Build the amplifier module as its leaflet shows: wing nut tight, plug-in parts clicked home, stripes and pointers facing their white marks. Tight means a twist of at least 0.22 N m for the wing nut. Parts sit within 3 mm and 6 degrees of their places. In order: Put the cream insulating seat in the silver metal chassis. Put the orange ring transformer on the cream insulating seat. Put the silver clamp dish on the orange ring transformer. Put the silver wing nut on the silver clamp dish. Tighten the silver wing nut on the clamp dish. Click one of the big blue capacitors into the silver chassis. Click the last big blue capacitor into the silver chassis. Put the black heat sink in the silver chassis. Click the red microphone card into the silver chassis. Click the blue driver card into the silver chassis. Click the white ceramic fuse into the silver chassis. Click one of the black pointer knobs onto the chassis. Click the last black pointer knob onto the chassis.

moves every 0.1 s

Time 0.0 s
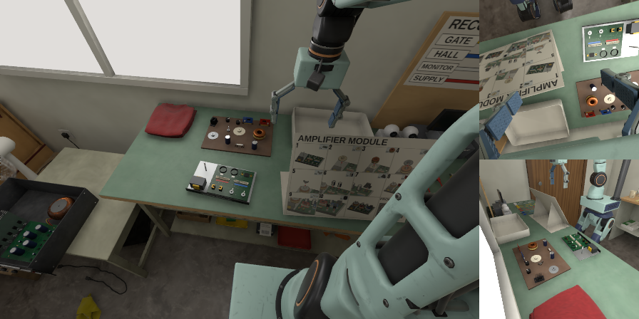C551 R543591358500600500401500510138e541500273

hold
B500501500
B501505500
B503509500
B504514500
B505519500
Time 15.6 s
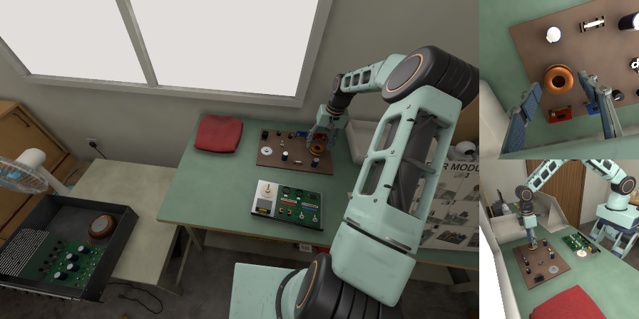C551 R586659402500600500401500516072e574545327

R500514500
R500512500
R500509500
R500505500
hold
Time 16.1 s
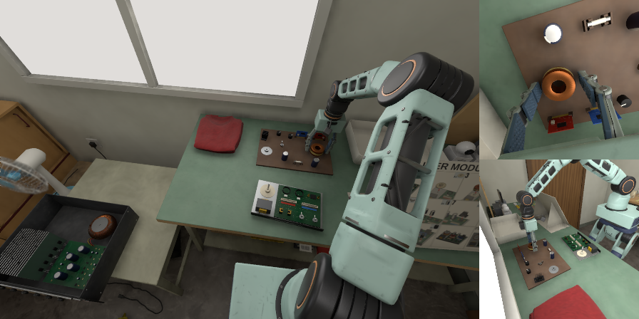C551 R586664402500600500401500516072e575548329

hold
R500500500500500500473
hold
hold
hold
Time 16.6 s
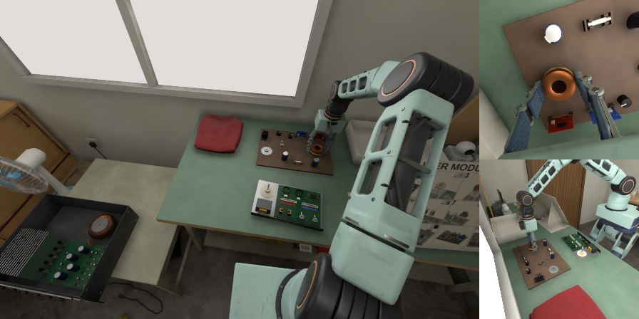C551 R586664402500600500401500516057e575548329

hold
hold
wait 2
R500494500
R499486499
R496475497e500485491
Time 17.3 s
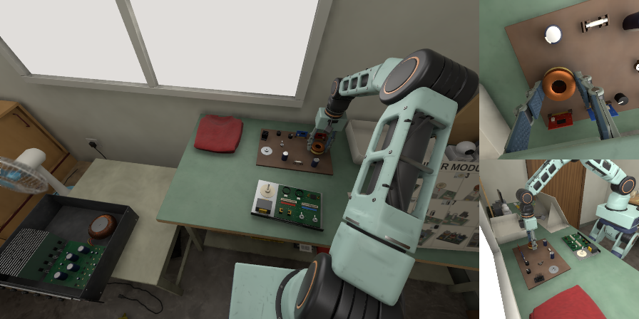C551 R586661402500600500401500516057e575546328

R492468493
R482466484500499500500
R469468474
R459473466499498500500
R454481462499498500500
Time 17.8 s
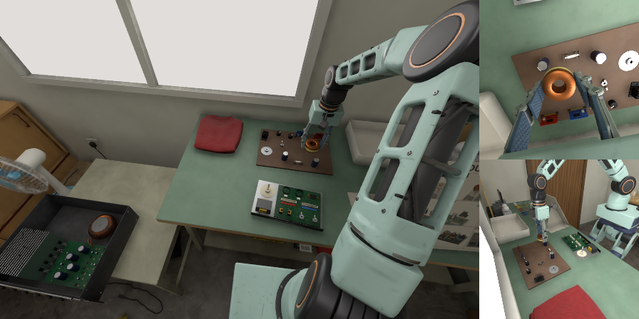C550 R571645389501600501401501514057e569528317

R452489460499498501500
R451493458499498501500
R450497457499498500500
R451501459499498500500
R454504461499497501500
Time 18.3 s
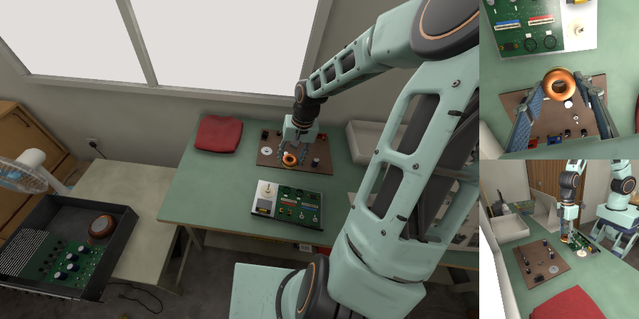C551 R544644367501600501400501510057e556514305

R457505463
R465506469499498500500
R472506476
R481505484499499501500e496499499
R488504490
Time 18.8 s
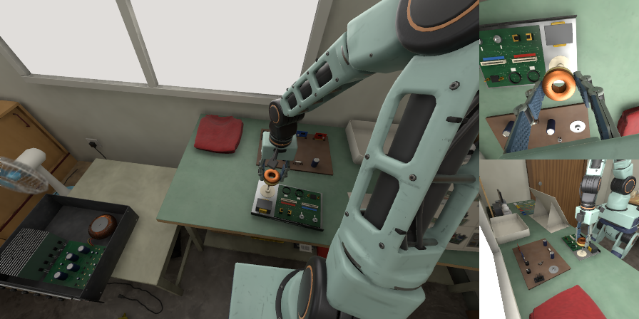C551 R529647354500600500400500507057e547510301

R494502495
R498500498
hold
hold
R500504500
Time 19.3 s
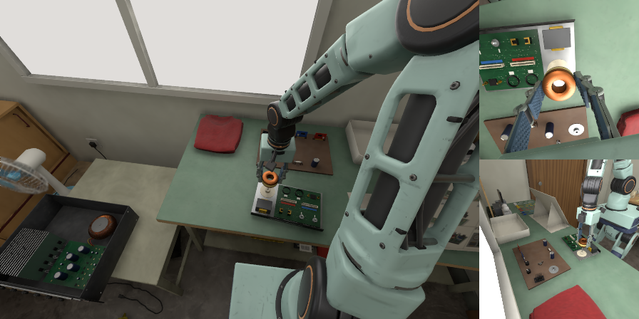C551 R528648353500600500400500507057e547510301

R500511500
R500520500
R500525499
R500523499
R500518499
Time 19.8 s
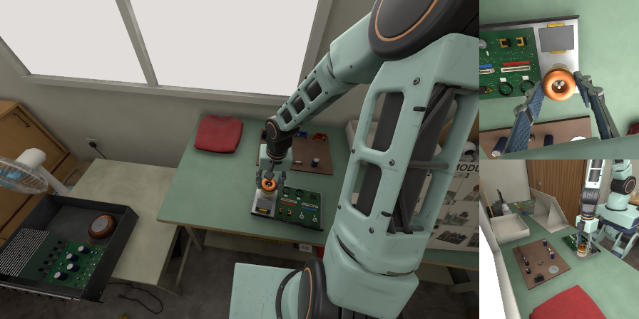C551 R528660353500600500400500507057e547515309

R500512500
R500508500
R500506500
R500506500500500500510
R500504500
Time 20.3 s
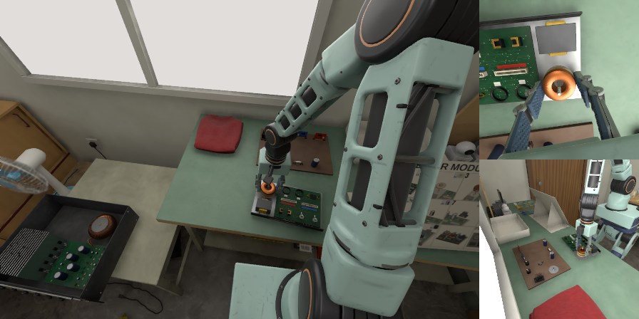C551 R528664353500600500400500507061e546518313

hold
hold
hold
hold
R500494500
R500486500
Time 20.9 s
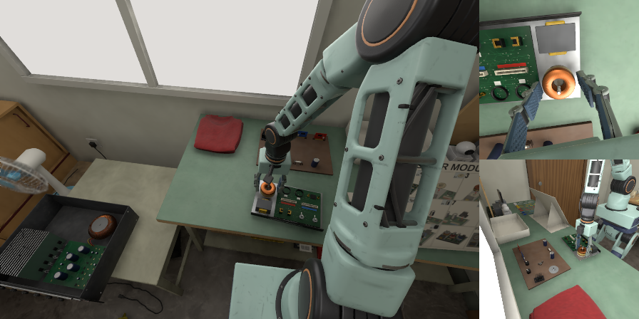C551 R528662353500600500400500507068e546518313

R500479500
R500475500
R501473504
R501473510500500500465
R502481527500499500500
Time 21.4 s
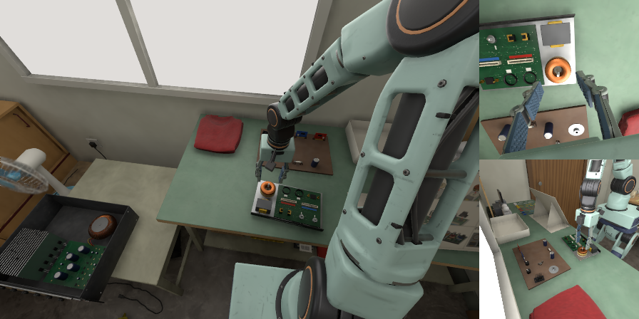C550 R528649356500600501400500507061e547511304

R502491544500498500500e509514519
R504501558499498500500
R504507563500497500500
R503512564501497500500
R503516559501497499500
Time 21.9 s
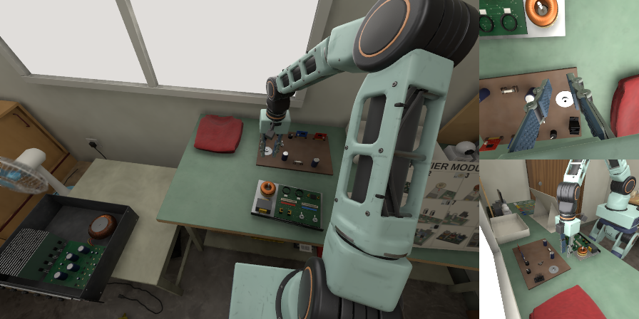C551 R530651388500600499400500502032e551525320

R503517549501497499500
R502516539501497500500
R502513527
R501510517502499500500
R500505508
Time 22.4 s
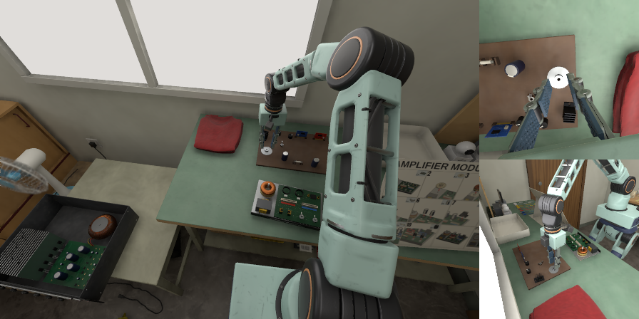C551 R531658404500600499400500498032e550540333

hold
hold
hold
R501504500
R501508500
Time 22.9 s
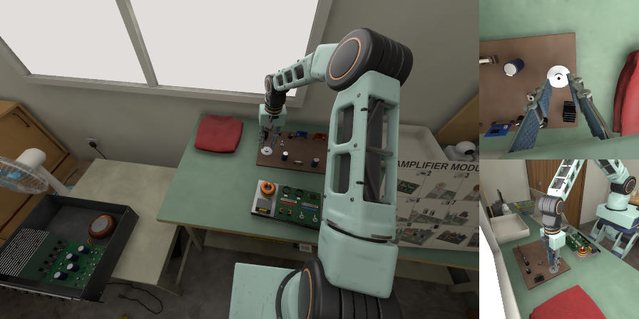C551 R531659404500600500400500498032e550540333

R500512500
R500514500
R500512500
R500509500
R500505500
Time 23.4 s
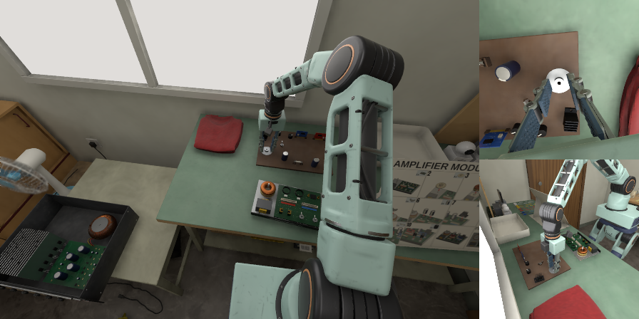C551 R531665404500600500400500498033e550544335

hold
hold
R500500500500500500475
hold
hold
hold
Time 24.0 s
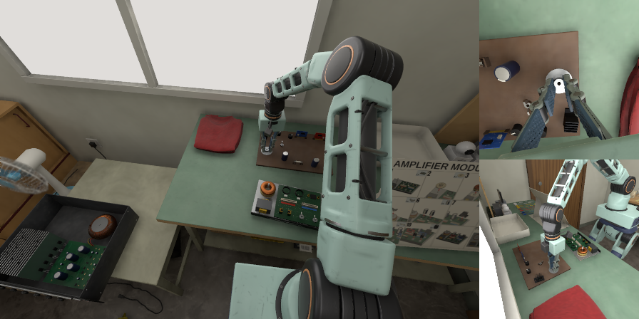C551 R531665404500600500400500498018e550544335

hold
hold
hold
hold
R500493500
R500486499e503493495
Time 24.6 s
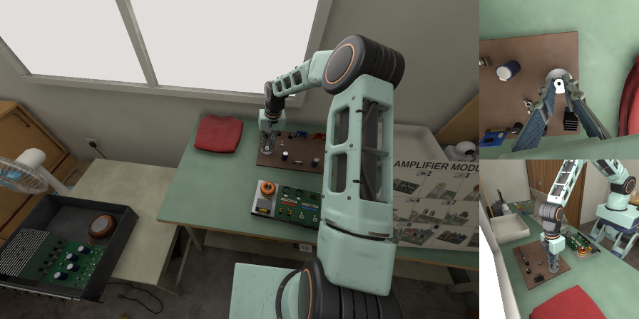C551 R531663404500600500400500498017e550543335

R499475495e504485490
R499467490500499500500
R498463475500498500500
R497466458499498500500
R497474444499498500500
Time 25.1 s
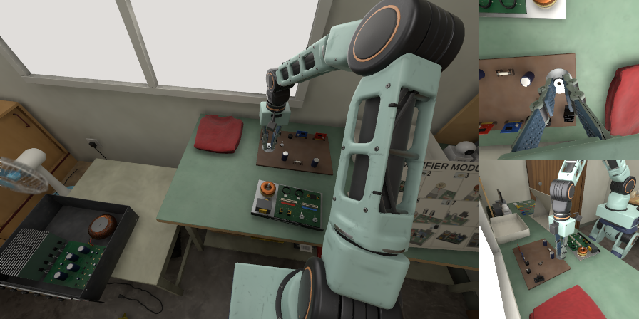C551 R530646390500600501400500496017e551528323

R496486438499497500500
R496497438498497500500
R497503440498498500500
R497507449498498500500
R497509459499498500500e499490484
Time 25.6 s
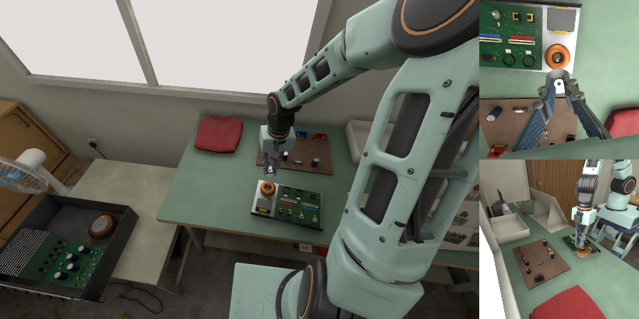C550 R528646359501600501400501491017e549512305

R498508473499498500500
R499506483
R499504492
hold
R500500500
